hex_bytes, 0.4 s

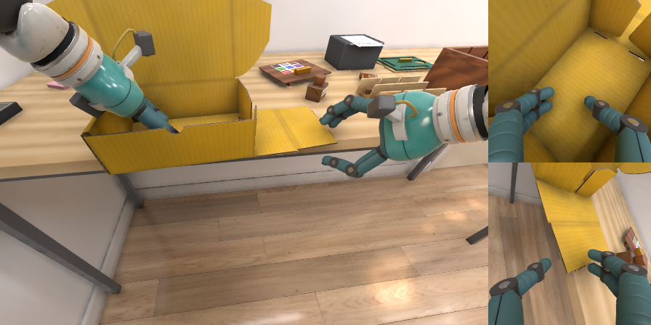R 156 218 285, -49 65 58, 11 -62 78, 54, tips 0 -36 145, 12 35 147, -12 35 147. L -136 202 295, 28 86 43, 73 10 -68, 46, tips 0 30 144, 12 -31 146, -12 -34 146. Base. Head -8 44. Camera 1023, 0 69 72, 100 0 0

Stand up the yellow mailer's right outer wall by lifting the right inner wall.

7F189788A800800800918800800800800800800800800800800800800800800800A7B800800800800800800800800800800800800800800
